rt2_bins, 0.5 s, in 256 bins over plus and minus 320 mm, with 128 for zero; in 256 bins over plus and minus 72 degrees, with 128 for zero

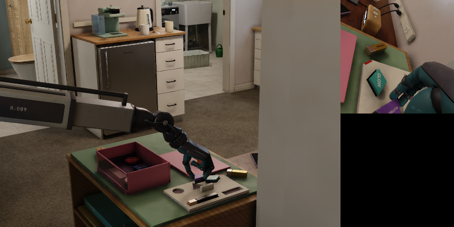R 692 -369 866, 2 -3 -100, 75 -66 3, 26, tips 16 27 122, 24 68 123, 6 68 122, -8 29 64, -17 31 56. Base. Camera -358 -1411 1554, 63 71 -30, 74 -67 -3

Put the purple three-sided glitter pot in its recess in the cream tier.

0 128 129 128 128 128 128 225 128 128 128 128 128 128 128 128 128 128 128 128 128 128 128 128 128 128
